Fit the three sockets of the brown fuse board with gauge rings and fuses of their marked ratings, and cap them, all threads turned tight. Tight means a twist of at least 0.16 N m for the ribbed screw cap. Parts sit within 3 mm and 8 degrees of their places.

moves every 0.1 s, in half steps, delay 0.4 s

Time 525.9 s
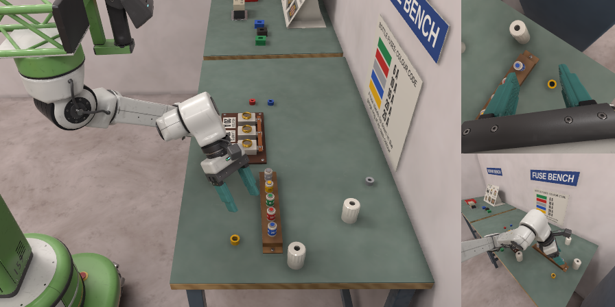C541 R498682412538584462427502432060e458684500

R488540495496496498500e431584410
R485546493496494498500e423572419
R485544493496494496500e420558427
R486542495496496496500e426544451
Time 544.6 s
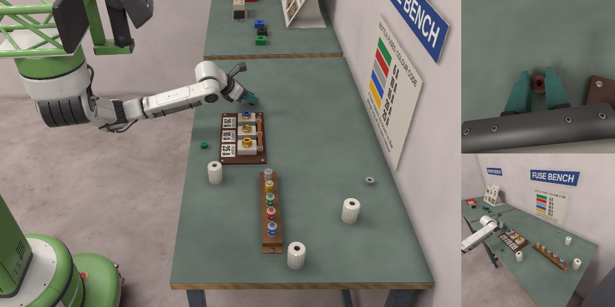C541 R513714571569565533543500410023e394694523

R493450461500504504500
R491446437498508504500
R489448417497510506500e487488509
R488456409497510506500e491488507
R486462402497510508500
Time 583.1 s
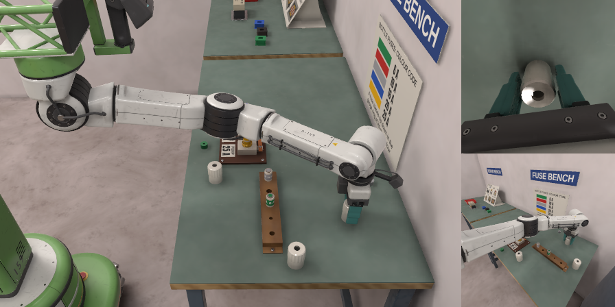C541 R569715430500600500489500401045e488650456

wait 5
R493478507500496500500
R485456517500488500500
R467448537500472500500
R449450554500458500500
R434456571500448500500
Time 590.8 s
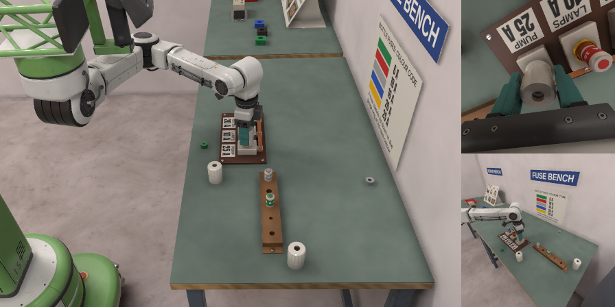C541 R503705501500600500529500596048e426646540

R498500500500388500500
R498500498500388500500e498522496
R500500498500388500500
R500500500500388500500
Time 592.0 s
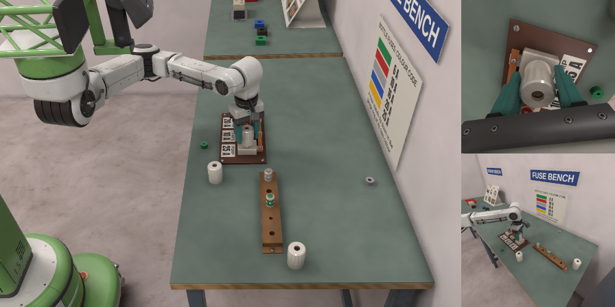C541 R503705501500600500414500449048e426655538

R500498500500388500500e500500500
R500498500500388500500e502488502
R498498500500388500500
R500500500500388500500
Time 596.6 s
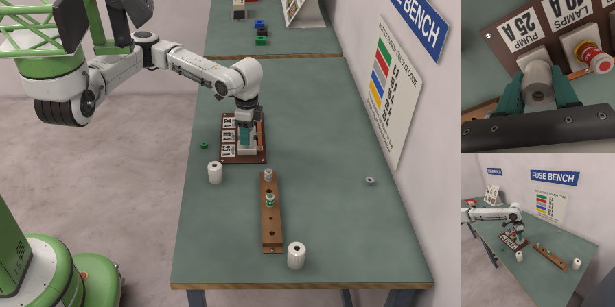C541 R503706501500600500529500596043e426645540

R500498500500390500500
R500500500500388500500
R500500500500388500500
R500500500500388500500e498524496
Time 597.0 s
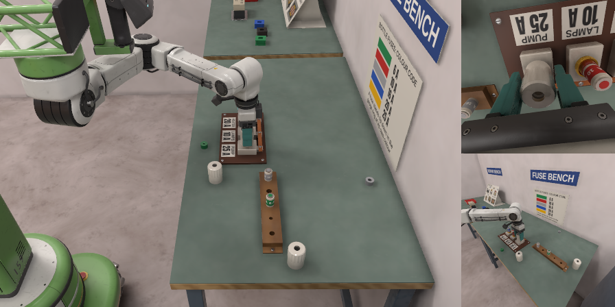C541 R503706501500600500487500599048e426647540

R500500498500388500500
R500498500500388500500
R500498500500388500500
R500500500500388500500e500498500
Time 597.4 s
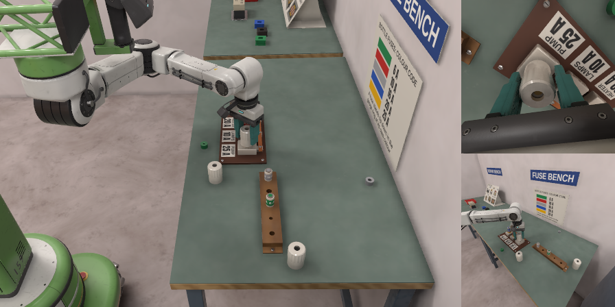C541 R503706501500600500418500557048e426651539

R500500500500388500500
R498498500500388500500
R498500500500388500500
R500500500500388500500e500488504
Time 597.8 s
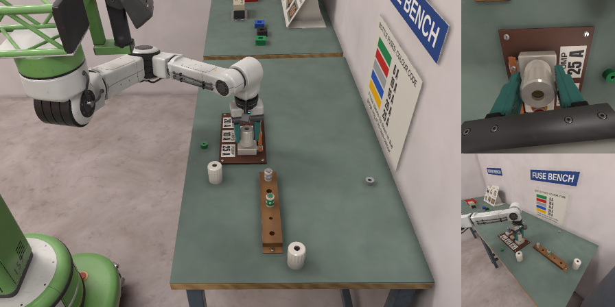C541 R503706501500600500403500478048e426655538

R500500500500388500500
R500498500502388500500
R500498498500388500500
R500498498500388500500e498488504
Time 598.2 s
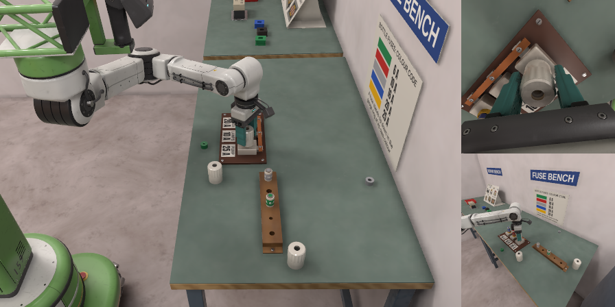C541 R503706501500600499451499413048e426657538

R500500500500388500500
R500500500500388500500
R500500500500388500500
R500498500500388500500e502488502
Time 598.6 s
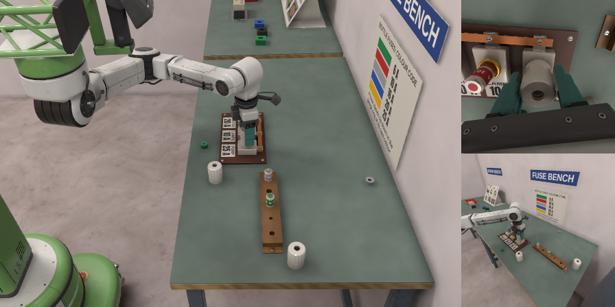C541 R503706501500600500532500405048e426656538

R500500500500394500483
R498500500500426500500e500492502
R498500500500464500500
R500498500500486500500
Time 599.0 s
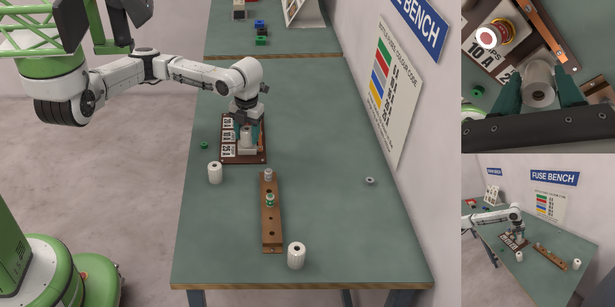C541 R503706501500600500592500460048e426657538

hold
hold
hold
hold
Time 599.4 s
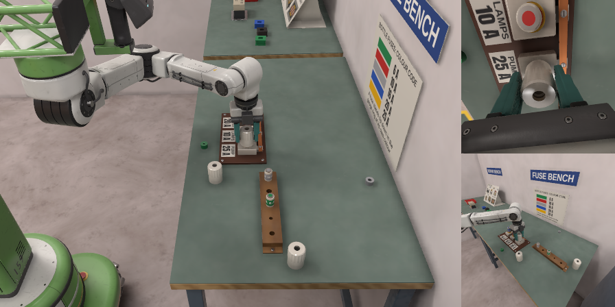C541 R503706501500600500600500505043e426654538

R498500500500548500500
R498500500500594500500
R498500500500610500500
R498500500500612500500
R498500500500614500500
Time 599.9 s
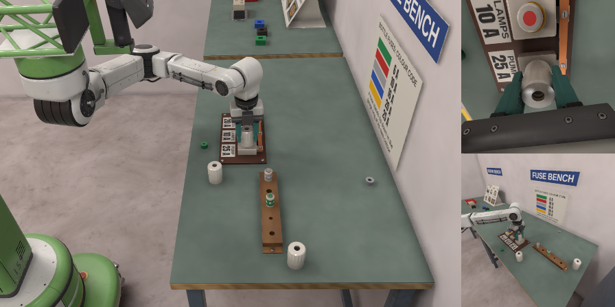C541 R503706501500600500600500502041e426655538

R498500500500614500500e502484502
R498500500500614500500
R498500500500612500500
R498500500500612500500e500498500
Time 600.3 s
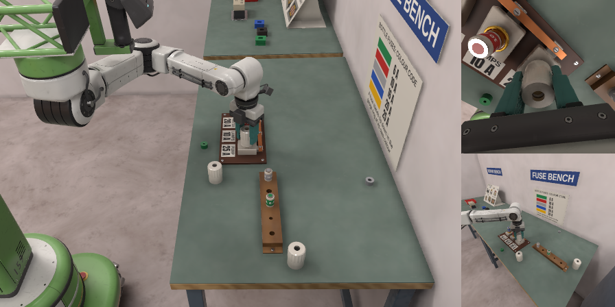C541 R503706501500600500570500429041e426650539

R498500500500614500500e498506500
R498500500500614500500
R498500500500614500500e500500500
R498500500500612500500
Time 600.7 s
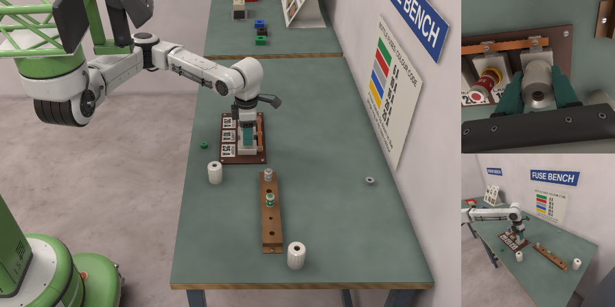C541 R503706501500600500495500400041e426646540

R498500500500612500500e498506500
R498500500500614500500e498506500
R498500500500614500500
R498500500500612500500e498504500
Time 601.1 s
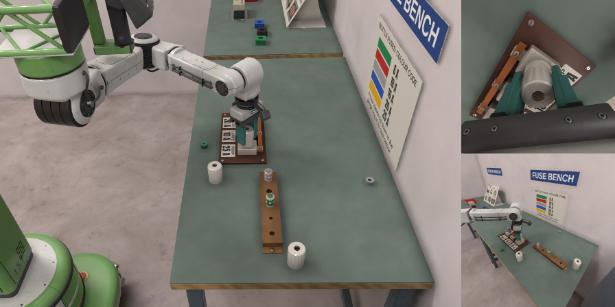C541 R503706501500600500422500437041e426646540

R498500500500612500500
R498500500500614500500e500500500
R498500500500614500500e498506500
R498500500500612500500
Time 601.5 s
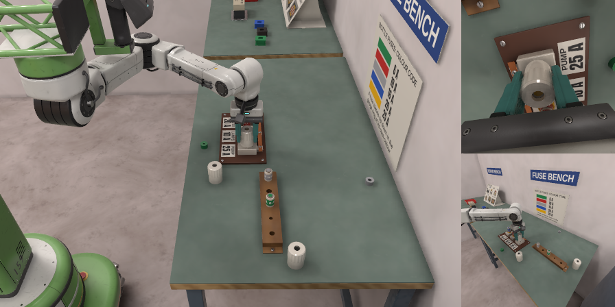C541 R503706501500600500401500516041e426646540

R498500500500612500500e500500500
R498500500500614500500e500500500
R498500500500608500510e500498500
R498500500500574500507e498504500
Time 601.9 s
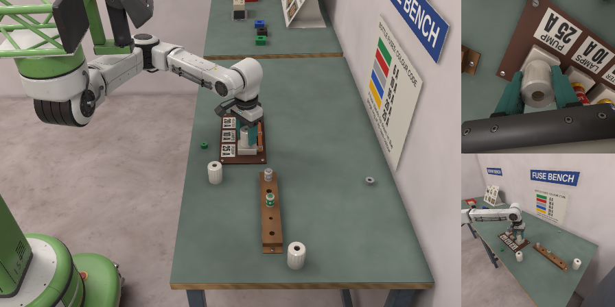C541 R503706501500600500445500584041e426647540

R498500500500538502500e500512498
hold
R500498500500496500500
R500498500500458498500
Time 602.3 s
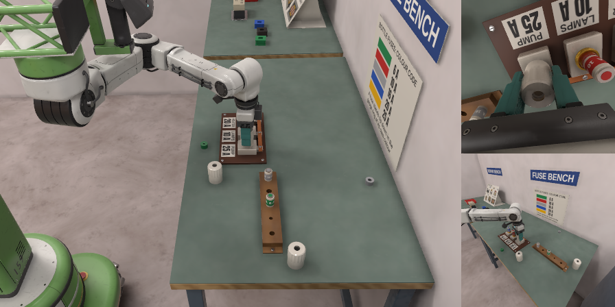C541 R503706501500600500521500598041e426646540

R500500500500418500500
R500500500500400500500e500522496
R500500498500396500500
R500498500500396500500
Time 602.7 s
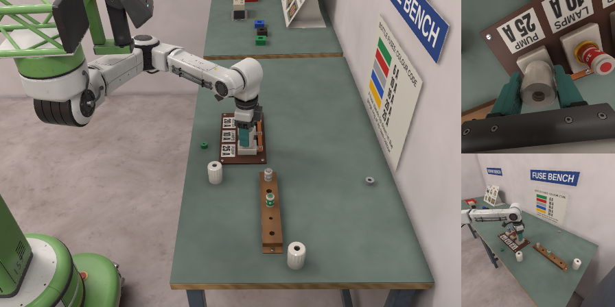C541 R503706501500600500525500597048e426648539

R500498500500396500500e501522494
R500500500500396500500
R500500500500396500500
R500500500500396500500
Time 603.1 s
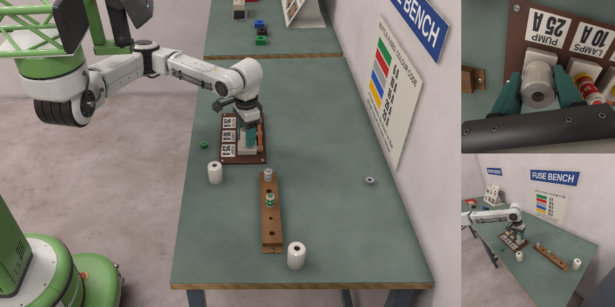C541 R503706501500600500453500588048e426651539

R500500500500396500500e500506498
R500500500500396500500
R500498500500396500500e502482504
R500500498500398500500
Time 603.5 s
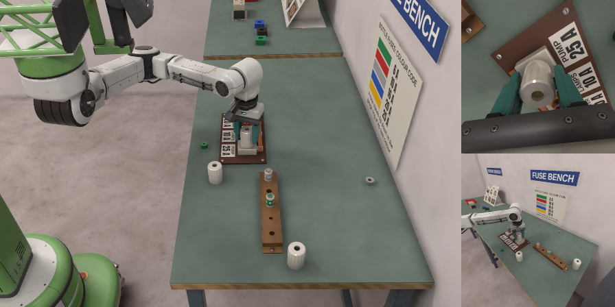C541 R503706501500600500405500530048e426656538

R500498500500398500500
R500500500500396500500e500510498
R500498500500396500500e500486504
R498498500500396500500
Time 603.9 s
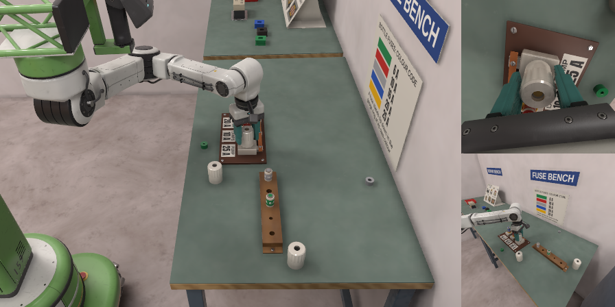C541 R503706501500600500411500455048e426655538

R498498500500396500500
R500502500500396500500
R500500500502402500484e502490502
R500500500500432500500e499478506
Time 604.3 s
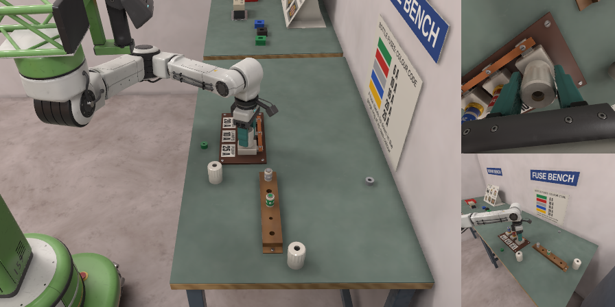C541 R503706501500600500467500405048e426655538

R500498500500464500500
R500500500500486500500
hold
hold
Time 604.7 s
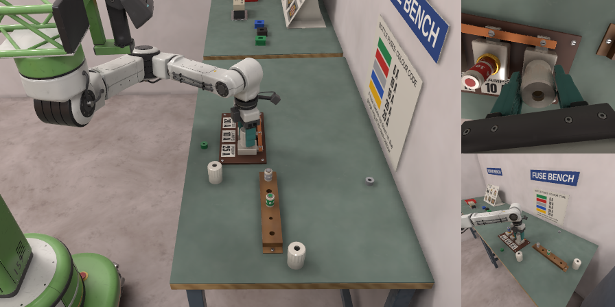C541 R503706501500600500538500408048e426655538

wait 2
R500500500500546500500
R500500500500592500500
R500500500500610500500
R500500500500610500500
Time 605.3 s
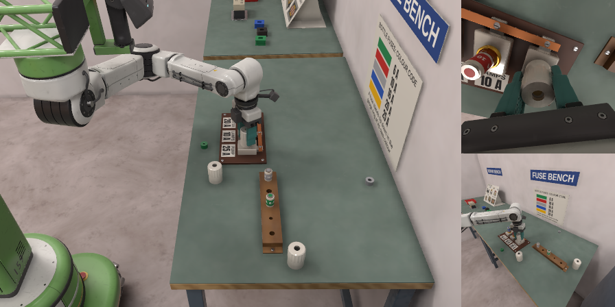C541 R503706501500600500548500412040e426654538

R500500500500610500500
R500500500500610500500e502484502
R500500500500612500500
R500500500500612500500e500500500
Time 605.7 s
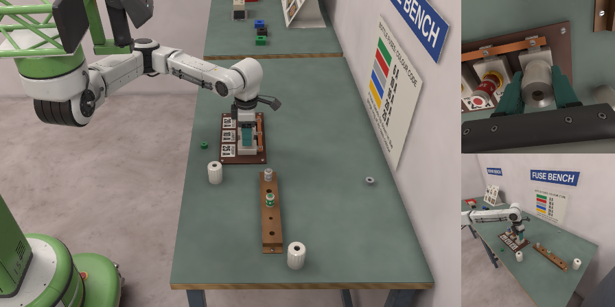C541 R503706501500600500485500401040e426650539

R500500500500612500500
R500500500500610500500e500498500
R498500500500610500500e498506500
R498500500500612500500
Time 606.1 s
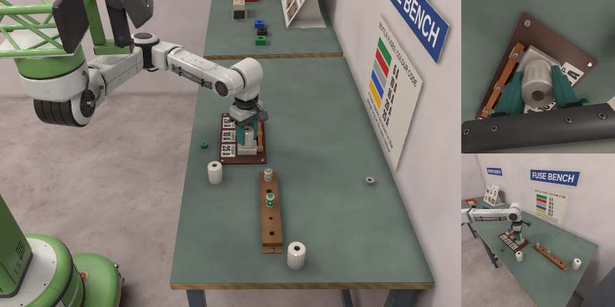C541 R503706501500600500417500444040e426646540

R498500498500612500500e500500500
R498500498500612500500e498506500
R498500498500610500500
R498500500500606500500e498504500
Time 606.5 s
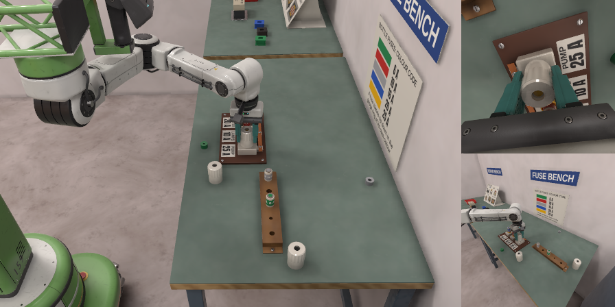C541 R503706501500600500403500522040e426647540

R498500500500584500500
R498500500500554500500
R498500500500528500500
hold
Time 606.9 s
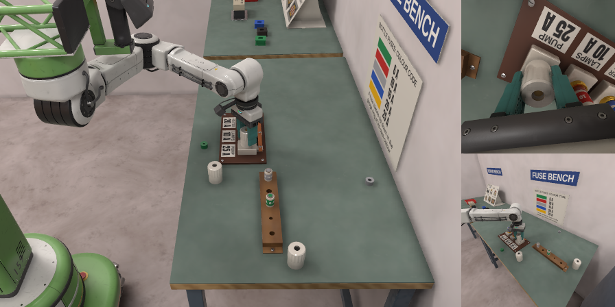C541 R503706501500600500450500587040e426646540

hold
R498500500500502500511
hold
hold
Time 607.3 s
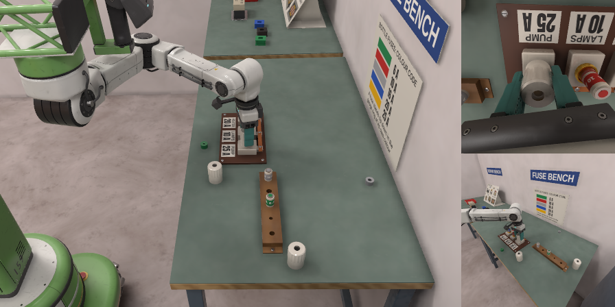C541 R503707501500600500483500598040e426646540

hold
hold
hold
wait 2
R500476500e500512498
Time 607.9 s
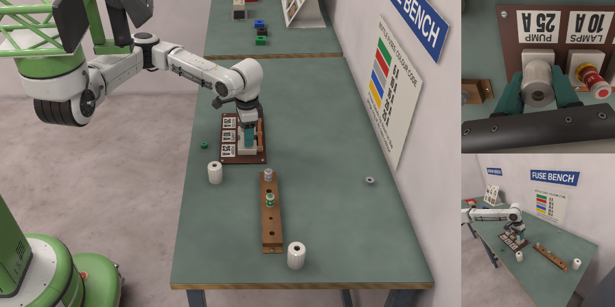C541 R503707501500600500483500599046e426646540

R500450496500498500500e502506498
R504432482500490500500e516490495
R507424464500480500500e533488489
R516442433500464500500e548494482
R522464406500450500506e569494470
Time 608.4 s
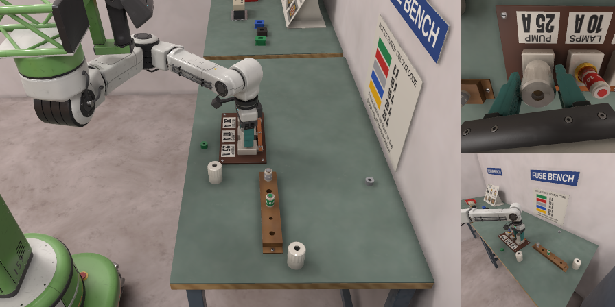C541 R503705501500600500484500599051e426647540

R525486394500444502500
R525494394500442500500
R525496392500440500500
R525498392500440500500
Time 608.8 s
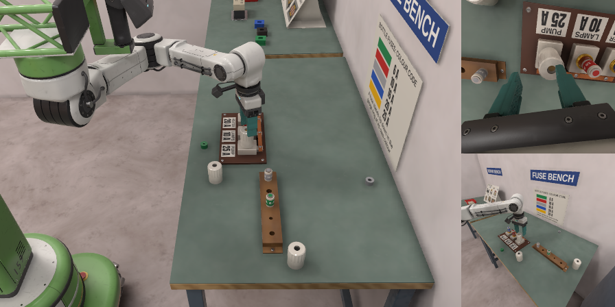C541 R505691493501600500468500595051e432645537

R525498392500440500500
R525500394498440500500e569480440
R523498394498440498500e566470437
R525498394500440498500
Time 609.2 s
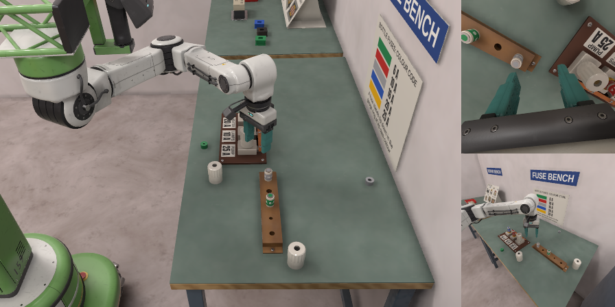C541 R511689470500600500432500573057e449644528

R525498392500442500500
R525498392498442500500
R525498394498440498500
R525500394500440498500
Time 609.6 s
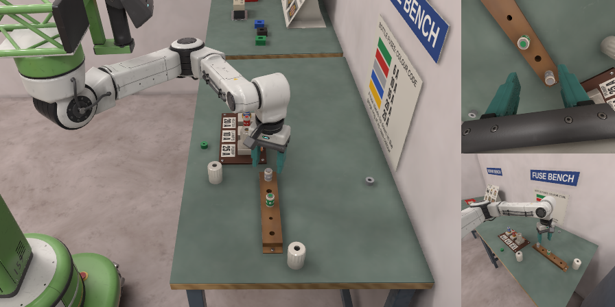C541 R516688447500600500407500536057e465640515

R525504394500440500500
R523512396500440500500
R522530406500440498500
R519548423498444498500e516534429
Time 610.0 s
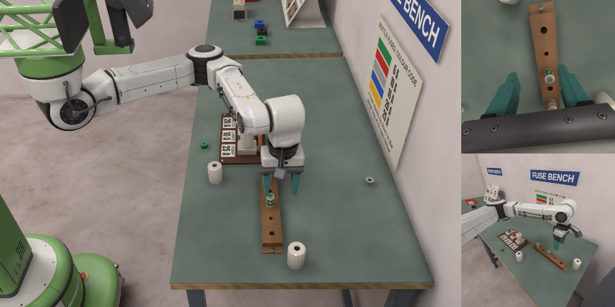C541 R522688424500600500400500493057e478638497

R510552453498460498500
R504544480500476500500
R500524496500490500500
hold
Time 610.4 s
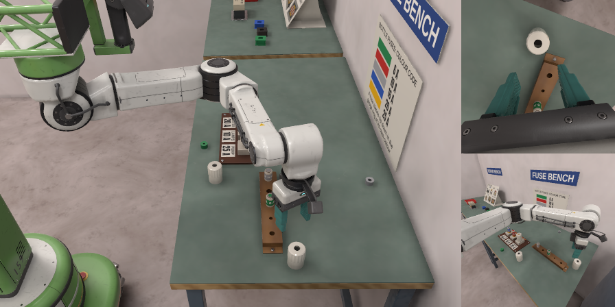C541 R527691401500600501413500450057e486638476

hold
hold
R500516500
R502536502
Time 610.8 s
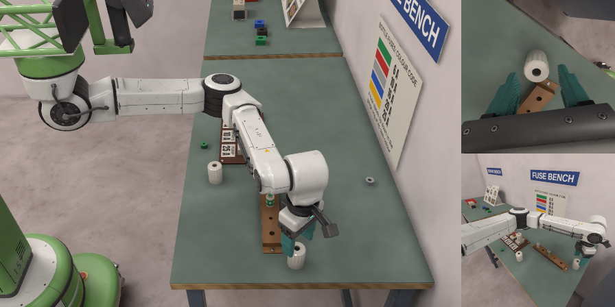C541 R529700395499600500426500433057e487644470

R502550502
R500552502
R500546502
R500534502
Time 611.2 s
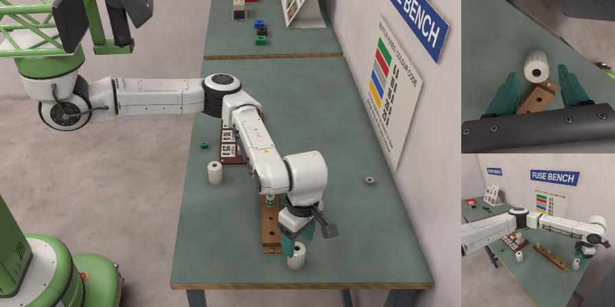C541 R529702395500600500426500433057e487645470

R500518502
hold
hold
R500498500500498500475
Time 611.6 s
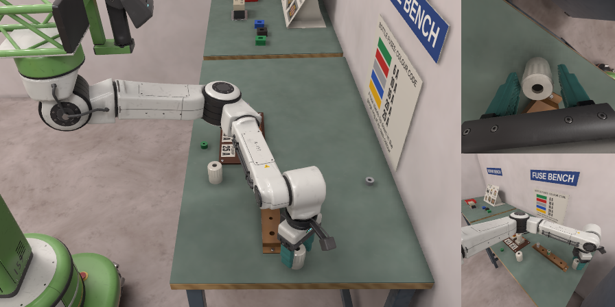C541 R529712395499600500425500433057e486651470

hold
hold
hold
hold
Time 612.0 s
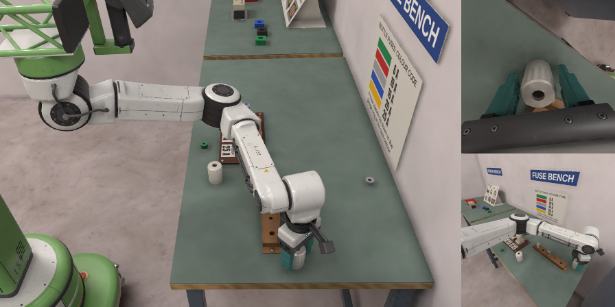C541 R529715396500600500426500433057e485652470

hold
hold
hold
hold
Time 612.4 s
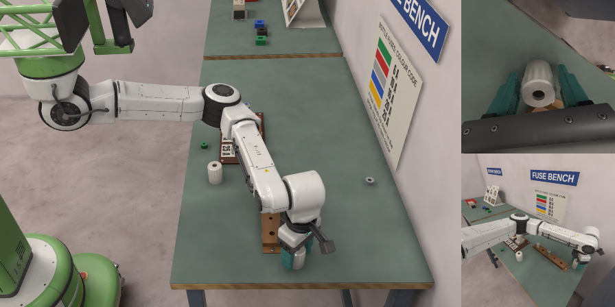C541 R529715396500600500426500433051e485652470

hold
R499478506500498500500
R496458518500490500500
R494446546500470500500
R491450576500452500500
R490458597500440500500
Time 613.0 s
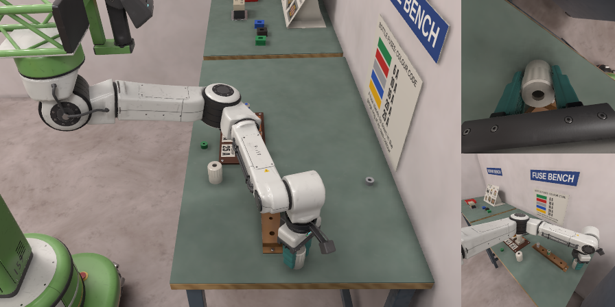C541 R529715396500600500426500433041e485652470

R487468605500436500500e466504589
R487474607500434500500e460504589
R485474607500432502500e459502581
R485474607502432502500e455496578
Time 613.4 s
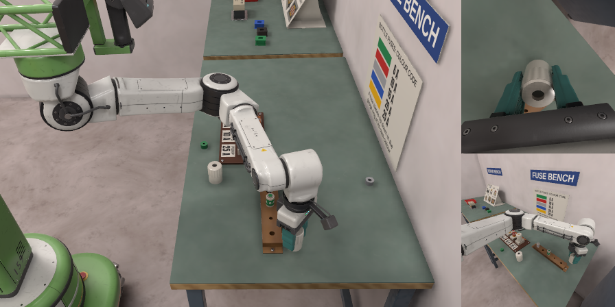C541 R528705405500600500442500419041e484648479

R483476607500432500500
R483474607500432500500e445476580
R481474607500432500500e443460575
R479474605502432502500e442480565
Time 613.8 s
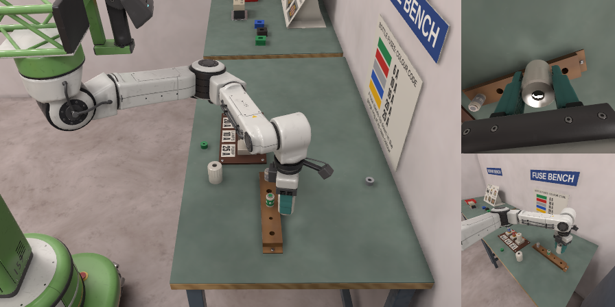C541 R525699428500600500487500401041e475648499

R477474604500432502500e439502559
R477476604500434502500e437506555
R477474606502434500500e436514549
R475474606502432500500
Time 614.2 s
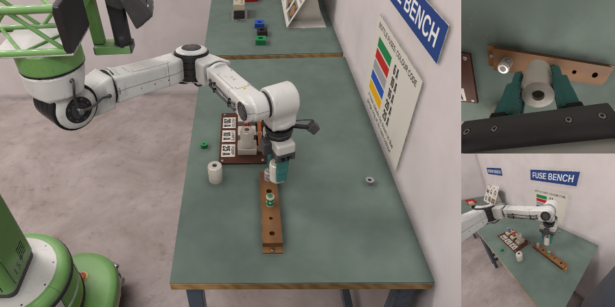C541 R521693452501600500538499407041e464643516

R475476604500432500500
R473476604500432500500e439496537
R471474604500432502500e441506531
R471476606500432502500e441508527
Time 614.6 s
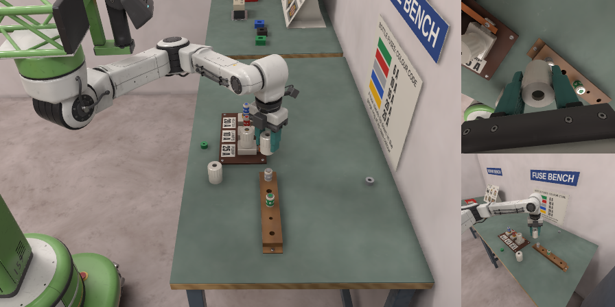C541 R516688475500600500578500438041e450645528

R471482604502432500500
R472508592502432500500e442496523
R477532576500434500500e450500518
R486544549500452500500e465502511
